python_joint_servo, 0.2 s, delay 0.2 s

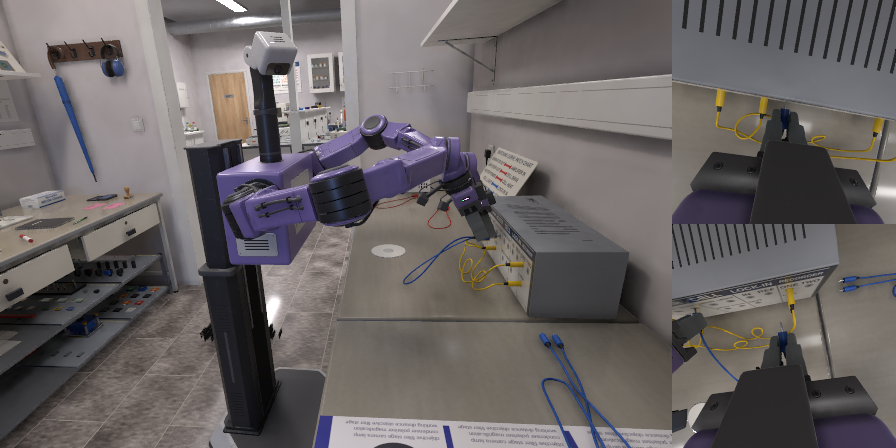R joints 109 38 83 97 -68 -95 88, 591 -132 172, 42 0 -91, 1 -100 0, 11. L joints 119 8 53 72 -54 -68 77, 654 39 113, 42 1 -91, 1 -100 0, 11. Torso joints 627. Base. Camera 396 -1003 486, -16 94 -31, 99 15 -6
right.servo_j([1.896, 0.668, 1.446, 1.699, -1.183, -1.660, 1.535])
right.gripper.move(0.011)
left.servo_j([2.069, 0.139, 0.925, 1.252, -0.949, -1.180, 1.336])
left.gripper.move(0.011)
torso.move(0.627)
base.move(0.000, 0.000, 0.000)

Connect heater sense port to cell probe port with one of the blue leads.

right.servo_j([1.894, 0.667, 1.446, 1.694, -1.183, -1.659, 1.532])
right.gripper.move(0.000)
left.servo_j([2.049, 0.124, 0.930, 1.203, -0.941, -1.186, 1.311])
left.gripper.move(0.000)
